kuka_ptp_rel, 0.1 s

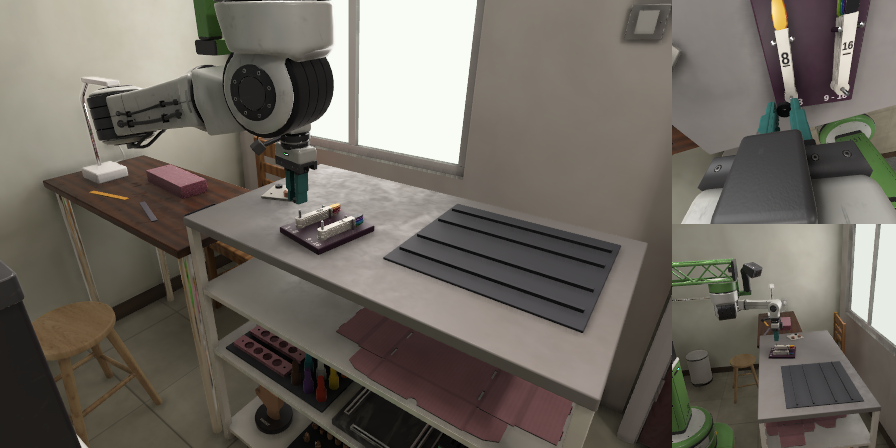R joints -101 79 95 119 -78 -91 -7, 602 238 939, 0 1 -100, -19 -98 -1, 20. Torso joints 439. Base. Camera -81 -412 1321, 71 56 -44, 61 -79 -1

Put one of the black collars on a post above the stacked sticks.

PTP_REL {A1 -0.34, A2 -0.40, A3 0.41, A4 0.62, A5 0.56, A6 0.30, A7 -0.16}
GRIP(15.2)
